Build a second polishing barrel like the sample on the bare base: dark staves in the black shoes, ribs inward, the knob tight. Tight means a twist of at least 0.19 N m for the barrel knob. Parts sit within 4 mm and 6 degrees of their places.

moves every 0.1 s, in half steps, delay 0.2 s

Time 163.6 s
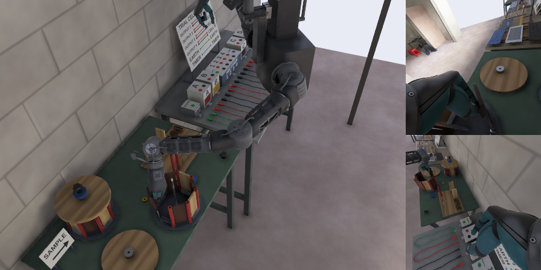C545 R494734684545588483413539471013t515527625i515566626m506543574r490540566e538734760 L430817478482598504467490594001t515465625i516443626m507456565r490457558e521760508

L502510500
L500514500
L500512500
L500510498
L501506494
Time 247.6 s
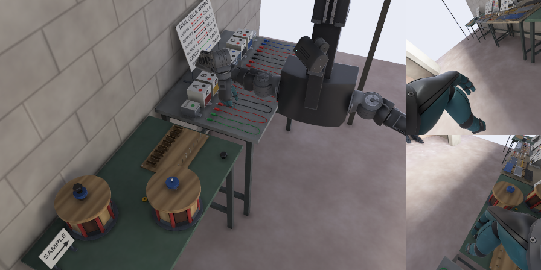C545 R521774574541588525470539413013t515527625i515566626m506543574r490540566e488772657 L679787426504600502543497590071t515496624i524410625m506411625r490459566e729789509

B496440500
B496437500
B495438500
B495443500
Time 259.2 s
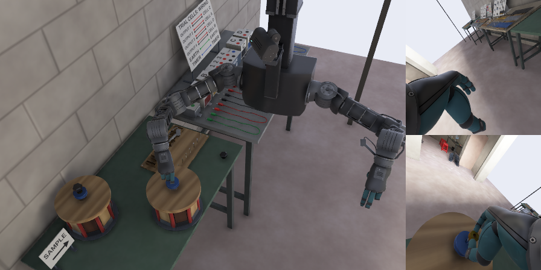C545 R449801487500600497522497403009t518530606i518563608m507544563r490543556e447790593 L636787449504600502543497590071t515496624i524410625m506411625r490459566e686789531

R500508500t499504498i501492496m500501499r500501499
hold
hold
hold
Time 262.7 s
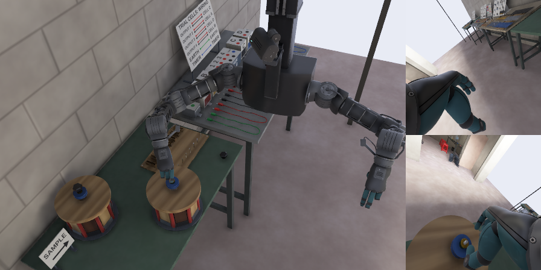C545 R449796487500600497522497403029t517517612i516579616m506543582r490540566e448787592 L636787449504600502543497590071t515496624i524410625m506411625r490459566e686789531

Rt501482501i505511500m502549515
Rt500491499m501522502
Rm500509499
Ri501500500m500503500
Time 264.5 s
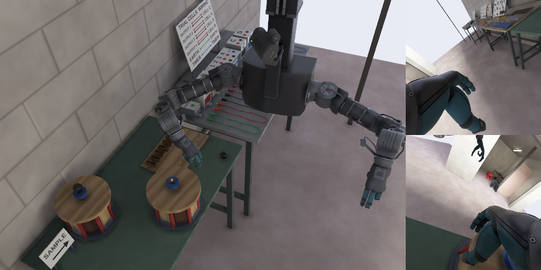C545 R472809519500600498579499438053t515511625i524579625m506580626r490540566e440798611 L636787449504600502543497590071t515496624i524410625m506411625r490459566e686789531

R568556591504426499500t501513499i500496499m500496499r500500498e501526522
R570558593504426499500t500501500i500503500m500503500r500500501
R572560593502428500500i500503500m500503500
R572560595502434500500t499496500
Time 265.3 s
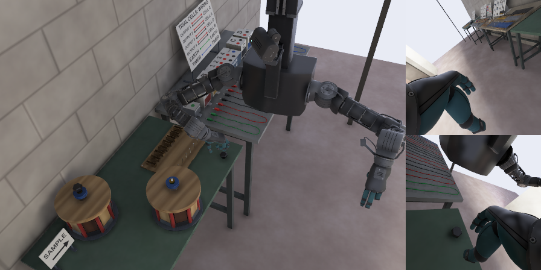C545 R500832556500600499596500529049t515515624i524578625m506578625r490540566e440810621 L636787449504600502543497590071t515496624i524410625m506411625r490459566e686789531

R515542520502492500500
R503526504500496500500
hold
hold
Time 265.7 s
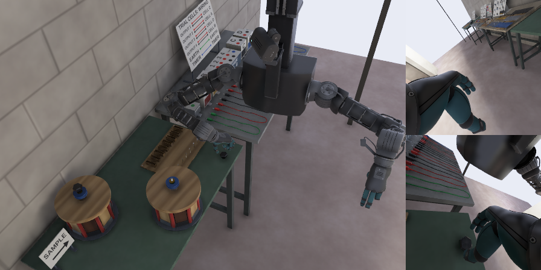C545 R506842564500600500591500540049t515515624i524578625m506579625r490540566e441814624 L636787449504600502543497590071t515496624i524410625m506411625r490459566e686789531

hold
R500518500
R500534500
R500540502e499504510
R500530502
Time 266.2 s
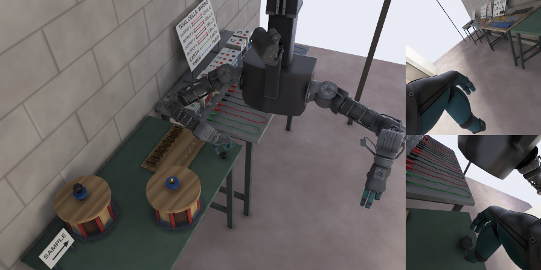C545 R506844564500600500591500541049t515515624i524578625m506579625r490540566e442815625 L636787449504600502543497590071t515496624i524410625m506411625r490459566e686789531

R498516500
R498506500
hold
hold
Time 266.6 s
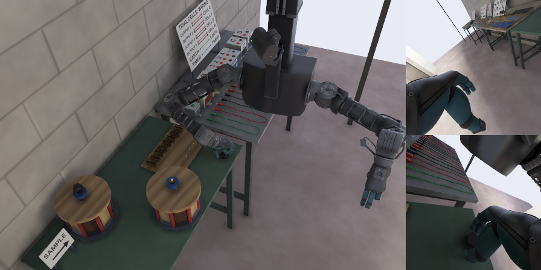C545 R506850564500600500591500541049t515515624i524578625m506579625r490540566e442816626 L636787449504600502543497590071t515496624i524410625m506411625r490459566e686789531

Rt501510500i497493500m498493500
Rt500511501i499495501m497495501
Rt502519498i500489498m498490497
Rt503520497i501489498m500490497
Rt503522495i500489498m500490497
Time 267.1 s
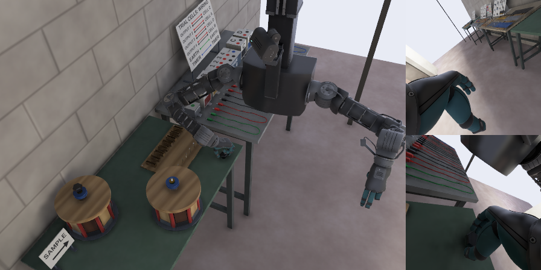C545 R506850564500600500591500541037t515522625i522574626m504574625r490540566e442815627 L636787449504600502543497590071t515496624i524410625m506411625r490459566e686789531

Rt501521495i499490497m500490496
Rt500522494i499489497
Rt498522494m501490496
Rt498523494i499490498m501491497
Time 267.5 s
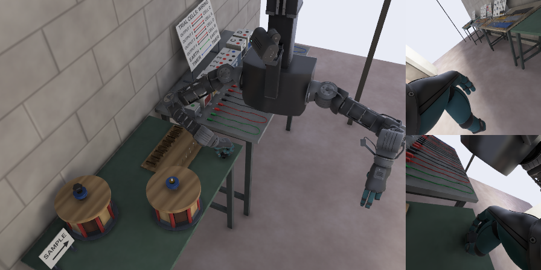C545 R506850564500600500591500541029t517527625i523572625m503571624r490540566e442815627 L636787449504600502543497590071t515496624i524410625m506411625r490459566e686789531

hold
hold
hold
R497474496500502500500
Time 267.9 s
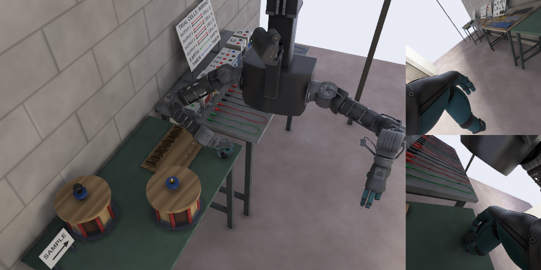C545 R506850564500600500591500541029t515527625i523571625m503571624r490540566e442815627 L636787449504600502543497590071t515496624i524410625m506411625r490459566e686789531

R492448487500504500500
R474428463500514500500
R457424440500526500500
R442422422500538500500
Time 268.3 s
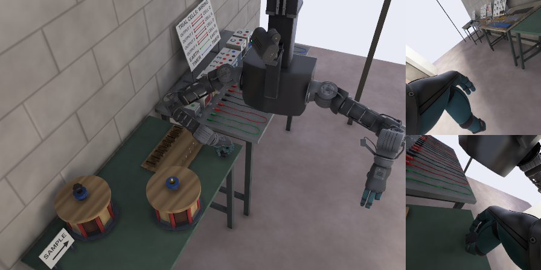C545 R505845563500600500592500540029t515527626i523571625m503571624r490540566e441814625 L636787449504600502543497590071t515496624i524410625m506411625r490459566e686789531

R437426414500546500500
R434428411500552500500
R432428409500558500500
R432428411500562500500e498464470
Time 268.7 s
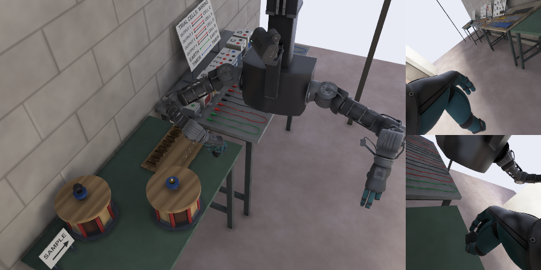C545 R495830549500600500599500517029t515527626i523571625m503571624r490540566e441809619 L636787449504600502543497590071t515496624i524410625m506411625r490459566e686789531

R432430411498566500500e498460470
R434430409498566500500
R434430409498566502500
R434428409498566502500
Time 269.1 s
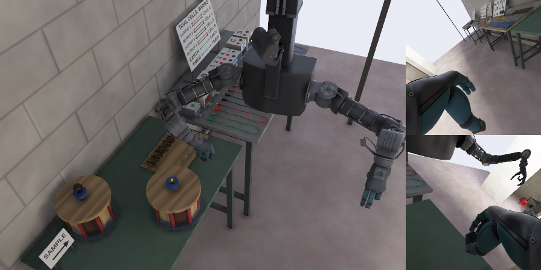C545 R481816530501600501597500474029t515527626i523571625m503571624r490540566e440803613 L636787449504600502543497590071t515496624i524410625m506411625r490459566e686789531

R434430409498564502500
R432430409498560500500
R432432409498556502500
R437436412498548502500
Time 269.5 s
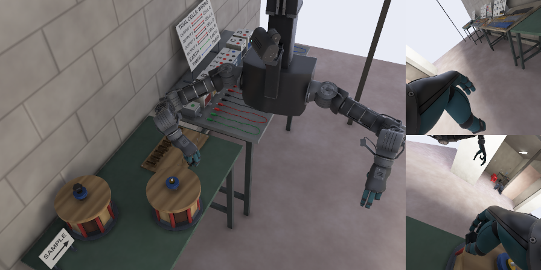C545 R468801512500600501575500434029t515527626i523571625m503571624r490540566e442795603 L636787449504600502543497590071t515496624i524410625m506411625r490459566e686789531

R444446419498540502500
R455476438498528502500
R467502456498518502500
R482520476e507496493
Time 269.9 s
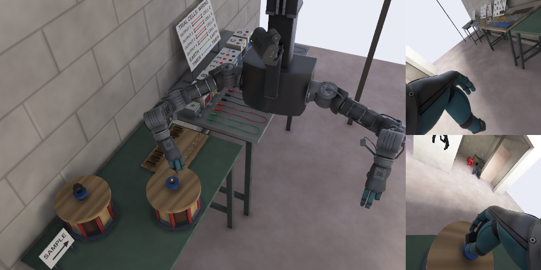C545 R455788494501600501549500413029t515527626i523571625m503571624r490540566e449784591 L636787449504600502543497590071t515496624i524410625m506411625r490459566e686789531

R495522491500504502500e498502502
R498516500
R500508500
hold
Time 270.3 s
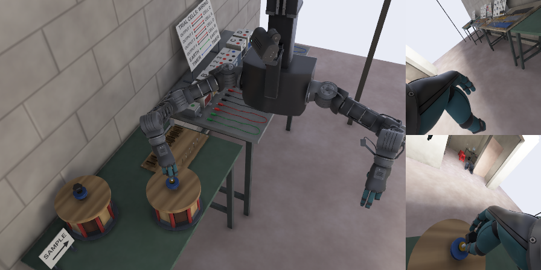C545 R451790488500600500541500409029t515527626i523571625m503571624r490540566e451781587 L636787449504600502543497590071t515496624i524410625m506411625r490459566e686789531

hold
hold
Re495496507
Re494484511
Re489470520
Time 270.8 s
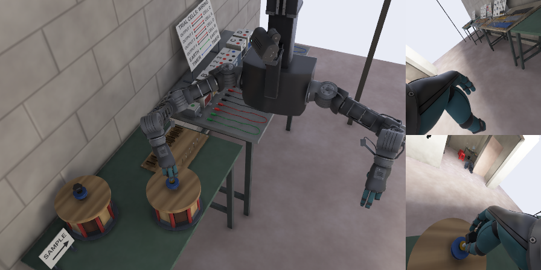C545 R451791488500600500541500409029t515527626i523571625m503571624r490540566e451782588 L636787449504600502543497590071t515496624i524410625m506411625r490459566e686789531

Re489464520
Re492468515
Re494468515
R500498500e496468513
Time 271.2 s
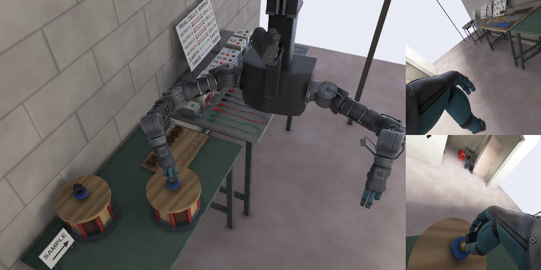C545 R451791488500600501541501409029t515527626i523571625m503571624r490540566e449777590 L636787449504600502543497590071t515496624i524410625m506411625r490459566e686789531

R500498500498500500500e494468517
Re496468515
R500500500
hold
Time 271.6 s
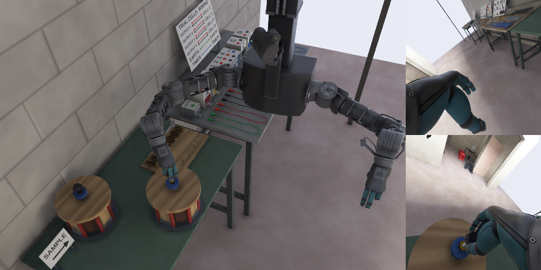C545 R451791488500600500541500409029t515527626i523571625m503571624r490540566e448770593 L636787449504600502543497590071t515496624i524410625m506411625r490459566e686789531

hold
R500502500504500499500
R500504502508500501500
R500506500510500501500
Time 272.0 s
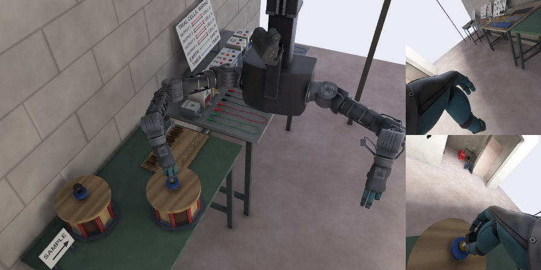C545 R451791488500600500541500409029t515527626i523571625m503571624r490540566e448768594 L636787449504600502543497590071t515496624i524410625m506411625r490459566e686789531

R500506500508500501500
R500508500
R500510502
R500512502e497498505
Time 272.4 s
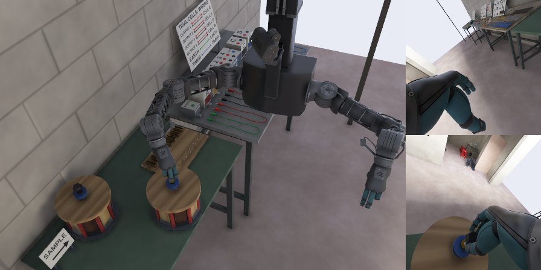C545 R451792488499600506541506409029t515527626i523571625m503571624r490540566e450767592 L636787449504600502543497590071t515496624i524410625m506411625r490459566e686789531

R500512500
R500512500
R500514500
hold
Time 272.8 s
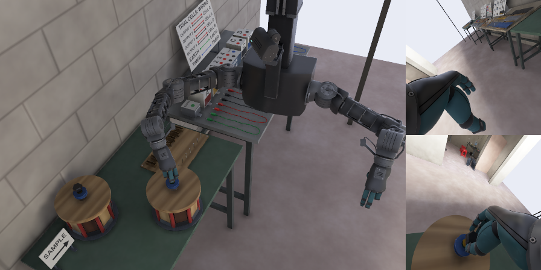C545 R451794489499600506541506409029t515527626i523571625m503571624r490540566e449767592 L636787449504600502543497590071t515496624i524410625m506411625r490459566e686789531

hold
hold
R500502500502500500500
R500504500502500502500
hold
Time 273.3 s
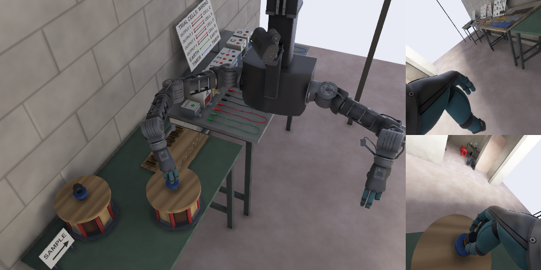C545 R451796489499600506541506409029t515527626i523571625m503571624r490540566e449768593 L636787449504600502543497590071t515496624i524410625m506411625r490459566e686789531

R500502500502504502500
R500502500502528500500
R500502498500556500500
R500502498500580500500
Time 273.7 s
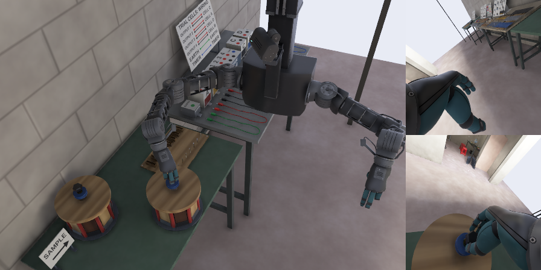C545 R451796489499600508538508408029t515527626i523571625m503571624r490540566e449768592 L636787449504600502543497590071t515496624i524410625m506411625r490459566e686789531

R500502498500594500500e493468523
R500502498500604500500
R500502498500608500500
R500502498500612500500e532466469
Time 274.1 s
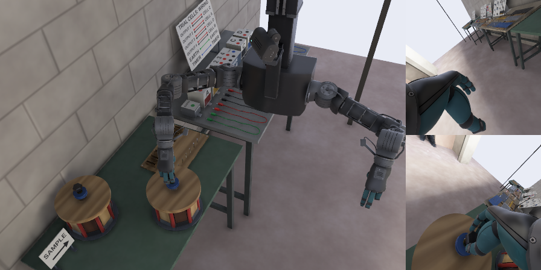C545 R451797488503600507482508402029t514527626i523571625m503571624r490540566e447764597 L636787449504600502543497590071t515496624i524410625m506411625r490459566e686789531

R500502498502614500500
R498502498502614502500
R498502498502614502500e569484429
R498502500500614502500
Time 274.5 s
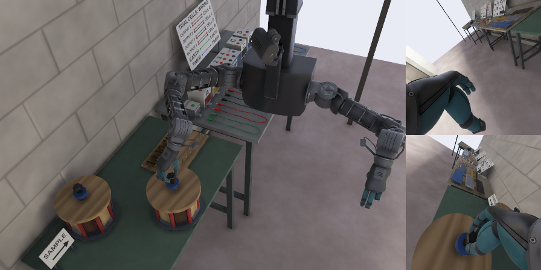C545 R451797488507600504424508435029t514527626i523571625m504571624r490540566e452758592 L636787449504600502543497590071t515496624i524410625m506411625r490459566e686789531

R498502500500612502500
R498502500500596500500
R498502500500576500500
R498502500502556500500
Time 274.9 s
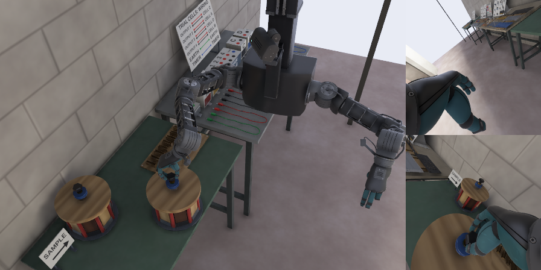C545 R450797487507600498401507509029t514527626i523571625m504571624r490540566e467757577 L636787449504600502543497590071t515496624i524410625m506411625r490459566e686789531

R500502502502532500500
R500502502500512502500
hold
hold
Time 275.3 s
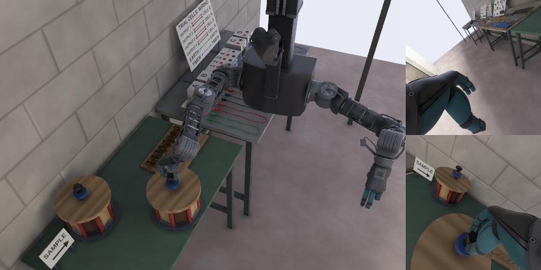C545 R450797487506600496414507550029t514527626i523571625m503571624r490540566e484762565 L636787449504600502543497590071t515496624i524410625m506411625r490459566e686789531

R500502500500498498500t501517496i499493499m500492498
R500502500500494498500t500506499i500498499m500497499
R500502502500492500500t500499500i500501500m500501500
R500502500500486500500t500497500i500503500m500503500
